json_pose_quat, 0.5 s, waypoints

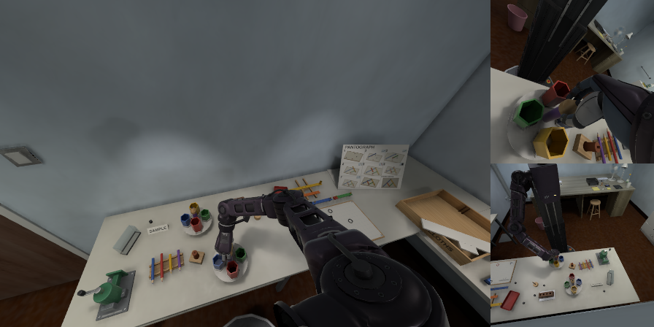R 380 -116 144, -1 0 -100, -77 63 1, 26, tips 13 20 105, 20 58 105, 5 58 105, -8 34 55, -18 33 50. Base. Head -31 42. Camera 124 -45 874, 64 -38 -67, -51 -86 0
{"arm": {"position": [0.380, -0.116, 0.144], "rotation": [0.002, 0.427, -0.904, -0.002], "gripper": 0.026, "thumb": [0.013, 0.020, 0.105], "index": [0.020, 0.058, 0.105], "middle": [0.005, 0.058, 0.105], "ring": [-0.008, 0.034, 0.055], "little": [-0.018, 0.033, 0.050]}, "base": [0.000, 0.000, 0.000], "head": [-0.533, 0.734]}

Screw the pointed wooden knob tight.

{"arm": {"rotation": [0.002, 0.103, -0.995, 0.000], "gripper": 0.007, "thumb": [0.015, 0.040, 0.100], "index": [0.019, 0.048, 0.103], "middle": [0.005, 0.048, 0.102], "ring": [-0.008, 0.034, 0.051], "little": [-0.017, 0.033, 0.046]}}
